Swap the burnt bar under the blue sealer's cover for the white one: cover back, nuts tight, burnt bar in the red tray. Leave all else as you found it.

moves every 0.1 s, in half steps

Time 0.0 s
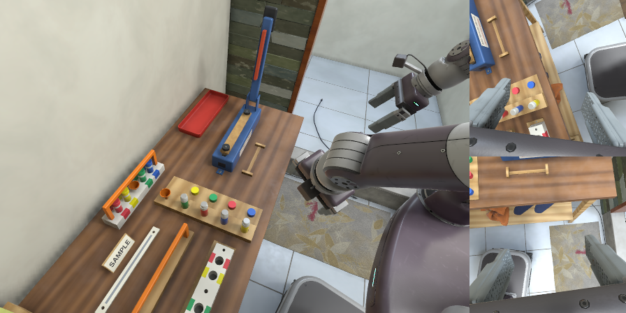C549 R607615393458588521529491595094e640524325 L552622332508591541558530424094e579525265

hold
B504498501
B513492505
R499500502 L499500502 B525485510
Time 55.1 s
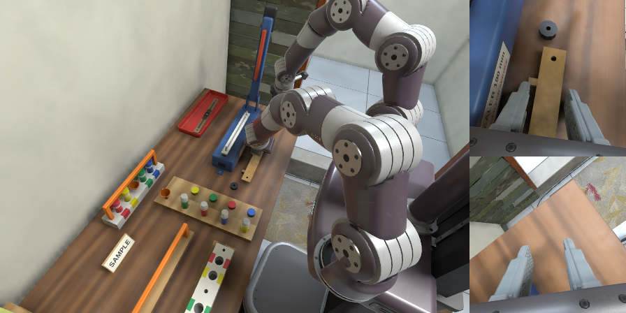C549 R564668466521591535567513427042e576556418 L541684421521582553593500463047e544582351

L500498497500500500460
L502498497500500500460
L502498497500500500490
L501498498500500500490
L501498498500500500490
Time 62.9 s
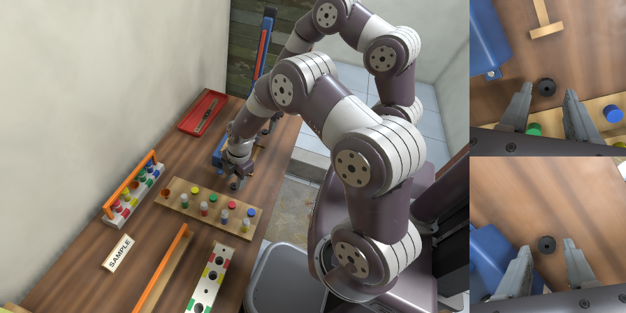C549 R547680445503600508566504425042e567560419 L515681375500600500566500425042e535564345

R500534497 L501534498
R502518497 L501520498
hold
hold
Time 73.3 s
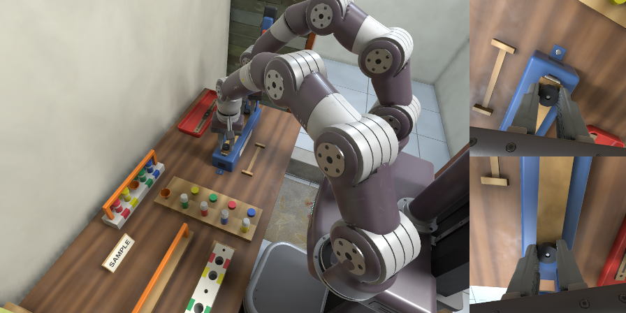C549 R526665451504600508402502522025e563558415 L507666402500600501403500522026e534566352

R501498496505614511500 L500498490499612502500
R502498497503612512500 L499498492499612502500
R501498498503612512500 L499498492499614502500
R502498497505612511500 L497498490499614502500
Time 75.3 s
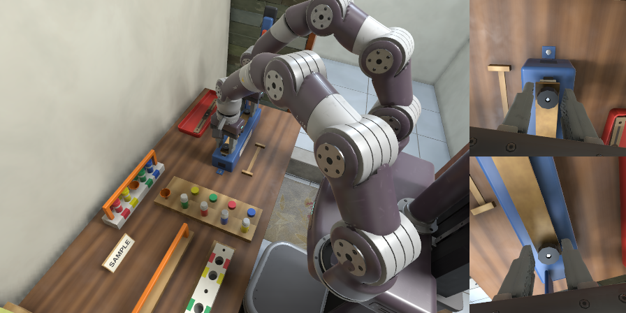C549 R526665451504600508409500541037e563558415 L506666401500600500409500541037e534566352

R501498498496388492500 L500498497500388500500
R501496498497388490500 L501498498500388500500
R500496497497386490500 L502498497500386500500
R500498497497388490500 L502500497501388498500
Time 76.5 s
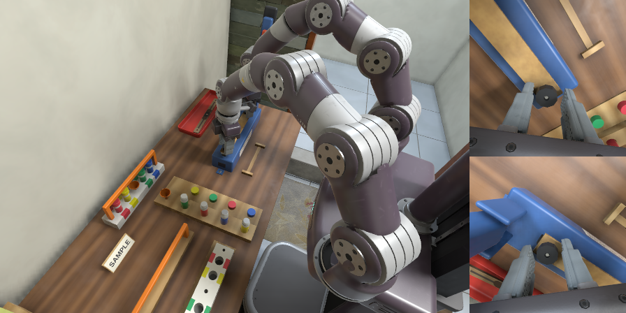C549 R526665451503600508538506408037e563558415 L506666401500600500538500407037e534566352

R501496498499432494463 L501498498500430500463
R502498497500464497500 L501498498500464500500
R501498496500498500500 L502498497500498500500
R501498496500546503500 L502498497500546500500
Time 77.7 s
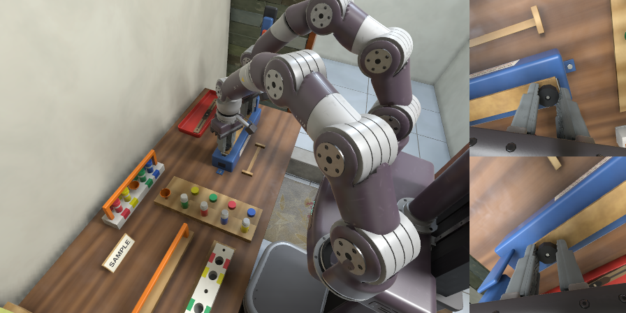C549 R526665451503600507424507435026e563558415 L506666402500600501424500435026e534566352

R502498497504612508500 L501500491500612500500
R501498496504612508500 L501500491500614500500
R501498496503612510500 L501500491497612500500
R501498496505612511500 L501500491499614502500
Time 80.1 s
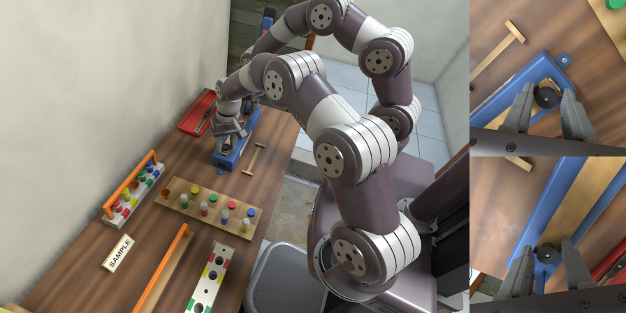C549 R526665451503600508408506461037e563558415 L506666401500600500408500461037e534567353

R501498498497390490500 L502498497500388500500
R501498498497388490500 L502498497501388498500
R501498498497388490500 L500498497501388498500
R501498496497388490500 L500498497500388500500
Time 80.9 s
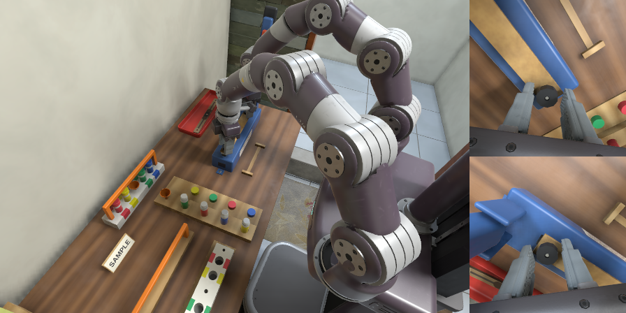C549 R526665451503600508537506407037e563558415 L506666401500600500537500407037e534567352

R500496497499430494500 L501498498500430500500
R501498498500460497500 L502498497500460500500
R502498497
hold
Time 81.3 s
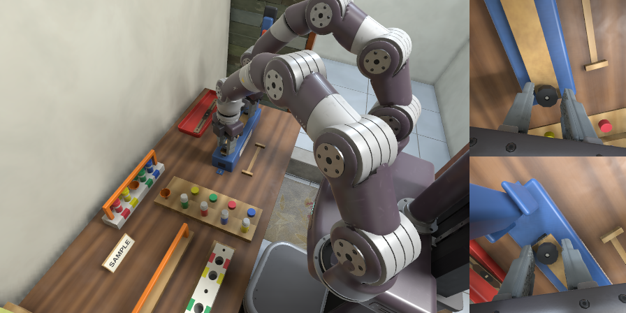C549 R526665451503600508566504425037e563558416 L507666401500600500566500425037e534566352

hold
R500498497500502500463 L500498497500502500463
R500498497502512501500 L500498497500512500500
R501498498502548504500 L501498498502548501500
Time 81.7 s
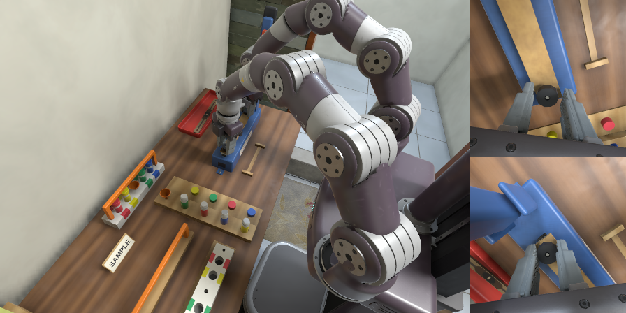C549 R526665451503600508560504420026e563558415 L506666401500600500560500420037e534567353

R502498497502586507500 L501498498502586501500
R502498497505606511500 L502498497500606500500
R502498497505610511500 L502498497500610500500
R502498497505612511500 L502498494500612500500
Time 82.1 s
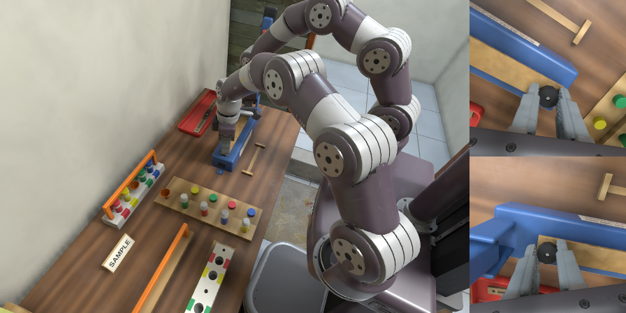C549 R526665451503600506488507401026e563558416 L506666401500600500487500401025e534566352

R502498497506612509500 L502498494500612500500
R502498497509614509500 L502498494500612500500
R502498497507614508500 L502498494500612500500
R502498497506614509500 L502498494500612500500
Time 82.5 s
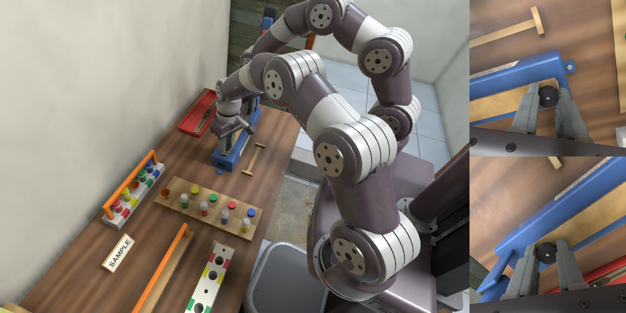C549 R526665451503600507418507443026e563558415 L506666401500600500418500443025e534566352

R502498497506612509500 L500498493500612500500
R501498496504612508500 L500498493500612500500
R501498496503612510500 L500498493499612502500
R501498496503612510500 L500498493499612502500
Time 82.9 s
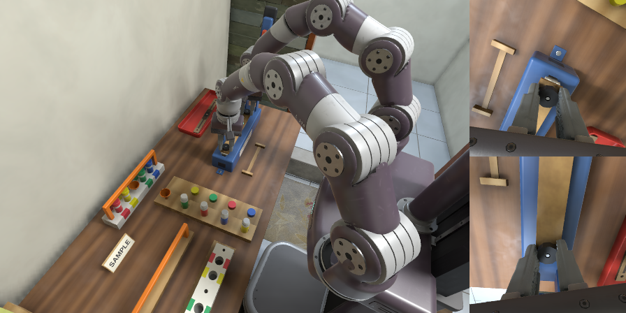C549 R526665451504600508402502522025e563558415 L507666402501600500402501522025e534567353

R501498496503612510500 L500498493499614502500
R501498496505612511500 L500498493502612501500
R501498496506612512500 L499498492502612501500
R501498498506612512500 L498498493500614503500
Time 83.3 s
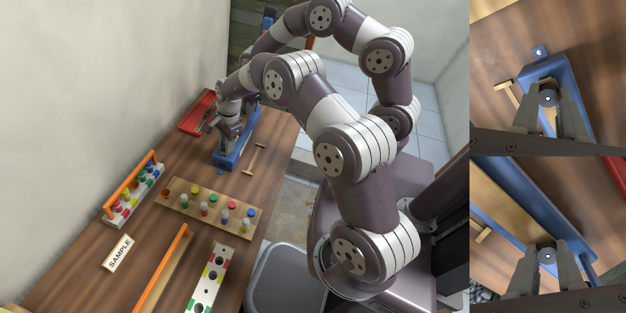C549 R526665451505600507450496586025e563559415 L507666401501600500450501587025e534567352

R502496497506610512500 L498498493500610503500
R502496497505594511500 L498498493500592503500
R502496497504570508512 L498498493500570503512
R502496497505536504500 L498498493502538501500
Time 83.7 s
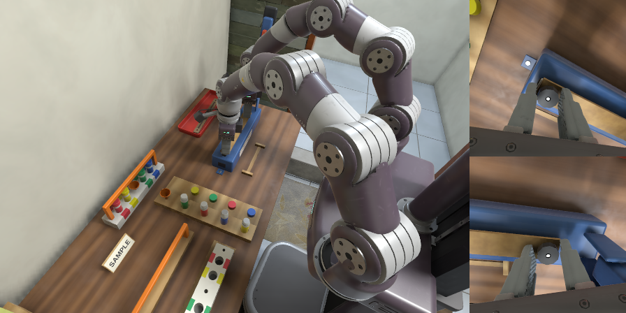C549 R526665451503600506505494600034e564559415 L507666401500600499506501600030e534567353

R500496497504504501500 L499498494502502501500
R500498497502456497500 L501498498500454500500
R500500500499414494500 L500500500500414500500
R500498500497394490500 L500498500500394500500
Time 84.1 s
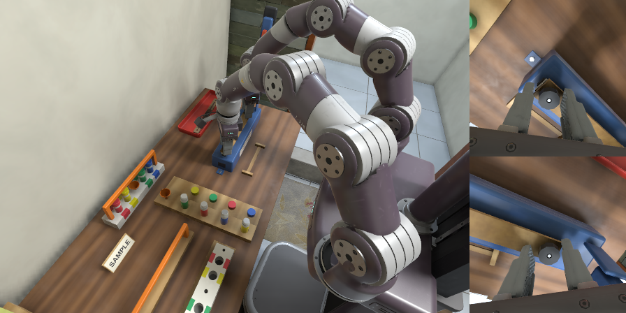C549 R526665451503600508469494595037e564559415 L506666401500600500469500595037e534567352

R501498498497390490500 L501498498500390500500
R501498498497388490500 L502498497500388500500
R501498498497388490500 L501498496500388500500
R501496498497390490500 L500498497498388499500
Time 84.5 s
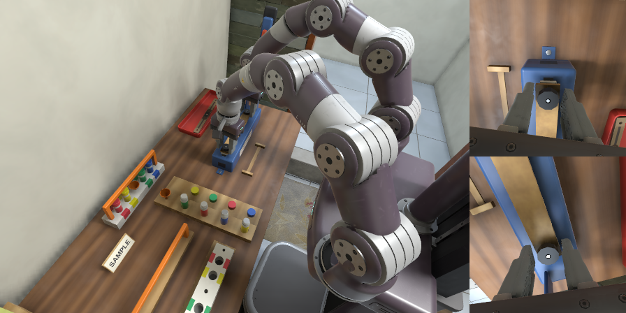C549 R526665451504600508409500541037e563559415 L506666401500600500409500542037e534566352

R500496497496388492500 L501498498498388499500
R500498497496388492500 L501498498500388500500
R502498497497388490500 L501498498500386500500
R502498497497388490500 L501498498500388500500
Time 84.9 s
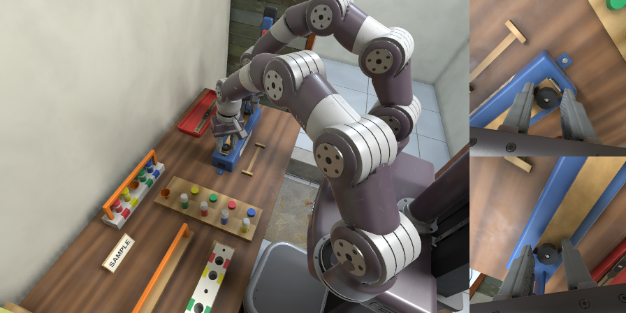C549 R526665451503600508408506461037e563558415 L506666401500600500408500461037e534567353

R501498498497388490500 L500498497500388500500
R501498498497388490500 L500498497500388500500
R501498498497388490500 L501498498500388500500
R500498497497388490500 L501498498500388500500
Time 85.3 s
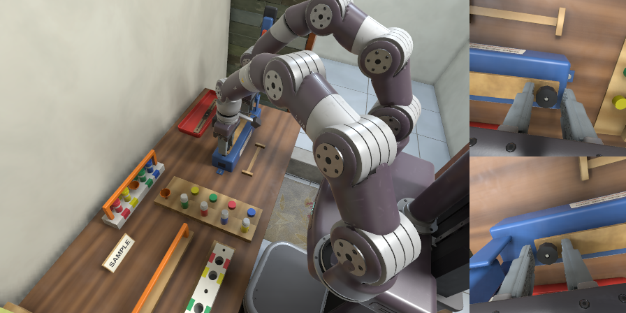C549 R526665451503600508468509406037e563558415 L506666401500600499467500406037e534567353

R500498497497388490500 L502498497500388500500
R502498497497390490500 L501498496500388500500
R502498497499392492500 L501498498502392501500
R501496498498408493500 L501498498502408501500
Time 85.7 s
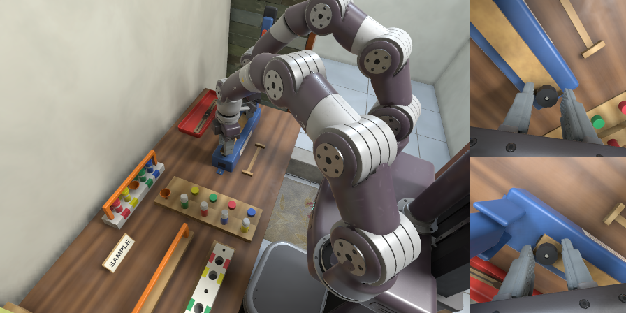C549 R526666451503600508538506408037e563558415 L506666401500600500537500407037e534567353

R500496497499430494463 L501498498500430500463
R501498498500464497500 L500498497501462498500
R501498498500498500500 L500498497500496500500
R502498497502546504500 L501498496500546500500
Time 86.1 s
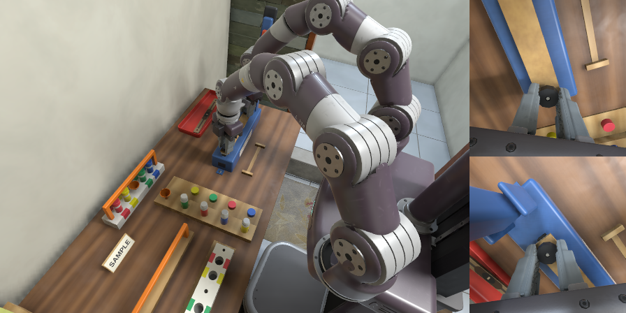C549 R526665451503600508561504421025e563558415 L506666401500600500561500420025e534567353

R502498497502586507500 L501498496500588500500
R502498497503606510500 L501498496500608500500
R502498497505612511500 L501498496500612500500
R502498497507614510500 L502498494502612501500
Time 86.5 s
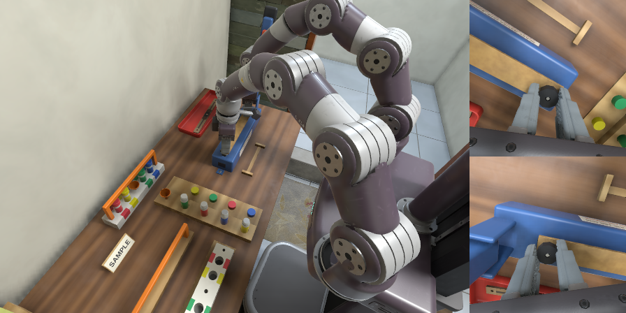C549 R526665451503600506489507401025e563558416 L506666401500600500488500401025e534567353

R502498497507616510500 L502498494502614501500
R502498497506616509500 L502498494500614500500
R502498497506614509500 L502498494500614500500
R502498497507614508500 L502498494500614500500
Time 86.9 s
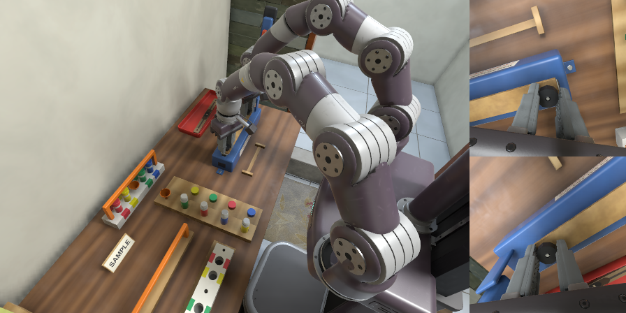C549 R526665451503600507418507443025e563558415 L506666402500600500418500443025e534567353

R502498497504614508500 L500498493500614500500
R501498496504612508500 L500498493500614500500
R501496496504612508500 L500498493500612500500
R501496496503612510500 L500498493500614500500
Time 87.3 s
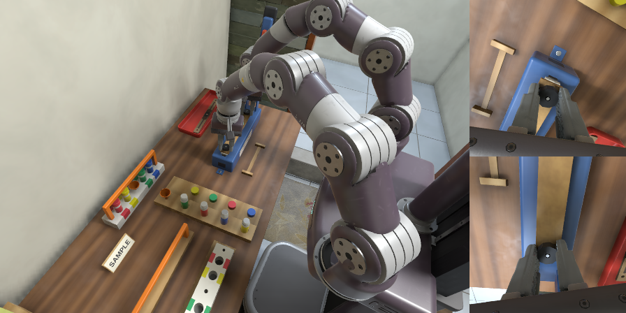C549 R526665451504600508402502522025e563559415 L507666402500600500402500521025e534567353

R501496496505612511500 L500498493500614500500
R501496496505612511500 L499498492500614500500
R501496496505612511500 L499496492500614500500
R501496496506614512500 L499496492502614501500
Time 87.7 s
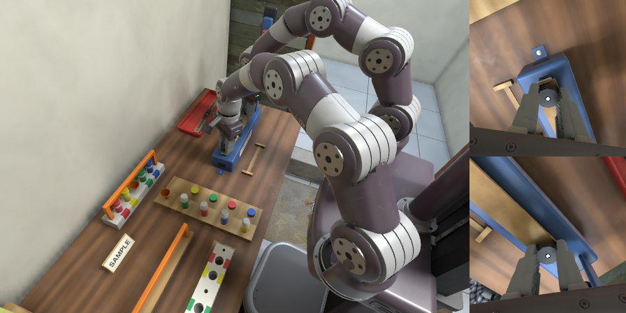C549 R526666451505600507450497586025e563559415 L507666401501600500450500587025e534567353

R501496496506610512500 L498496493502610501500
R501496496506594512500 L498496493500594503500
R501496496506574509500 L498496493500574503500
R501496496504544505500 L499496494499544502500
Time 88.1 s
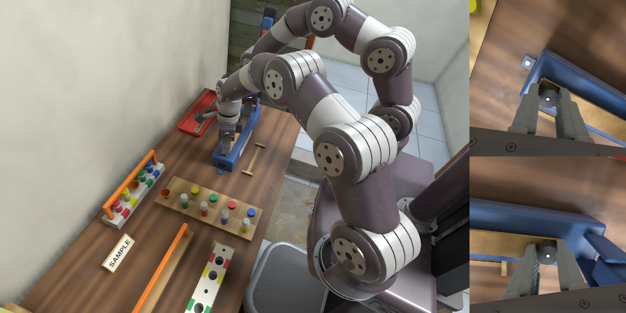C549 R526666451503600507507493599026e564559415 L507666401500600500508500600025e534566352

hold
L499496494500506500500
hold
hold
L499496494500502500512
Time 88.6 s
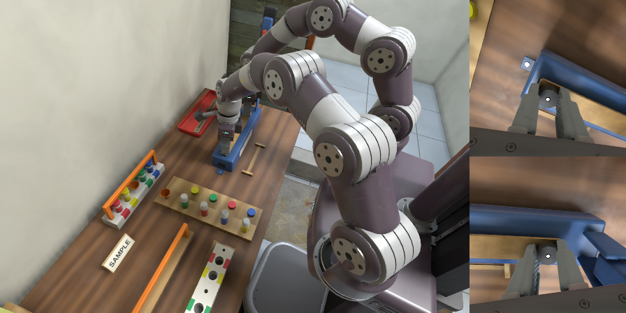C549 R526666451503600507510493599026e564559415 L507666401500600500511500599025e534567353

L499496494500494500500
L501496496500472500500
L502498497500446500500
L501498498500418500500
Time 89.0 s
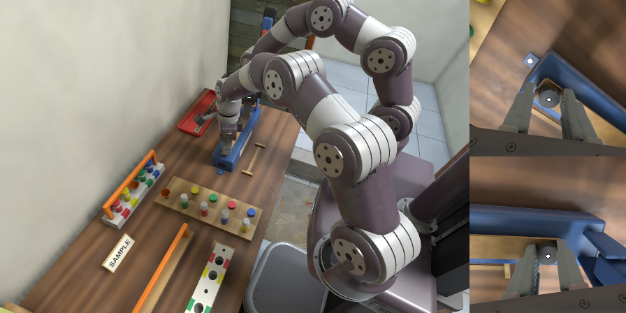C549 R526666451503600507511492599026e564559415 L507666401500600500482500598037e534566352

L500498497500400500500
L500498497500390500500
R501496496501502498500 L501498496500392500500
L502498497500410500500
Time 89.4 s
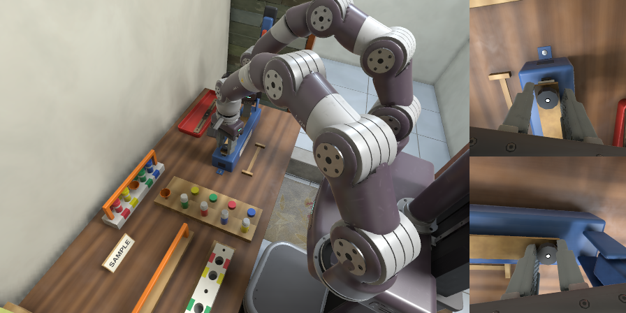C549 R526666451503600507511493599026e564559415 L506666401500600500418500558037e534566352

L502498497500436500463
L501498498500468500500
L501498496500496500500
L501498496500528500500
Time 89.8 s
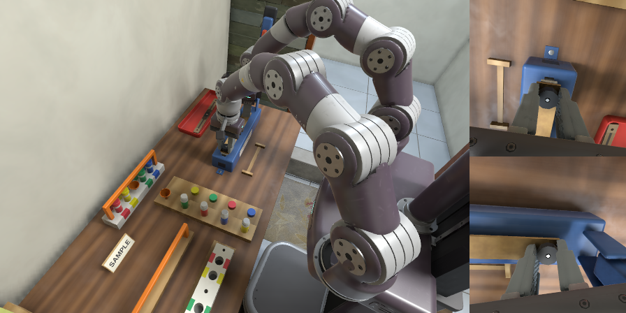C549 R526666451504600507511493599026e564559415 L506666401500600500409500542025e534566352

L501498496500556500500
L501498496500584500500
L502498497500606500500
L502498497500616500500
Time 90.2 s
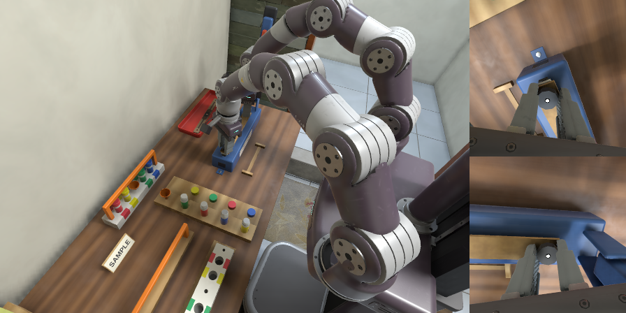C549 R526666451504600507511493599026e564559415 L506666401500600500443500582027e534567353

L502498497500612500500
L504498495500592500500
L504498495500570500500
L504498495500540500500
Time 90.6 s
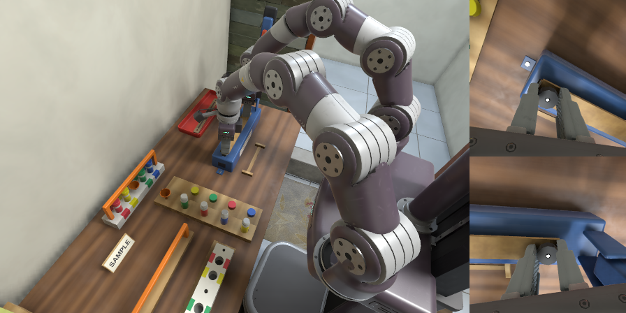C549 R526665451503600507511493599026e564559415 L506666401500600500509500600026e534567353

L502498494
hold
hold
R502496497502500501513 L502498494500502500514
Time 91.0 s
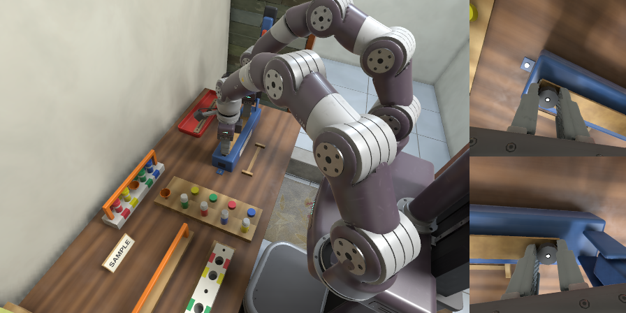C549 R526665451503600507511493599031e564559415 L506666401500600500512500599028e534566353

hold
hold
hold
R500492500 L500492500
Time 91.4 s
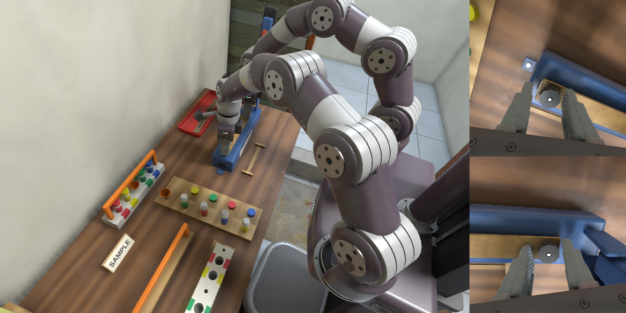C549 R526665451503600507511492599039e564559415 L506666401500600500513500599040e534566352

R500476497 L501476498
R503458492 L502456494502498501520
R505440486503500502500 L505440489503498502500
R518432476504500508521 L514434473508500503500
